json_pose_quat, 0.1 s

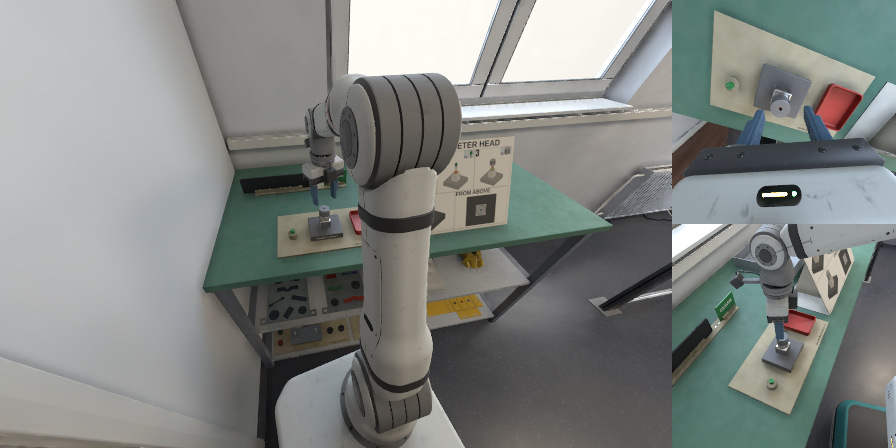R 545 -46 142, -1 0 -100, 25 -97 0, 56. Camera 1 121 560, 68 -26 -68, -35 -94 0
{"arm": {"position": [0.545, -0.046, 0.142], "rotation": [0.000, 0.992, 0.124, -0.003], "gripper": 0.056}}

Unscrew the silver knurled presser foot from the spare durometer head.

{"arm": {"position": [0.540, -0.041, 0.123], "gripper": 0.043}}
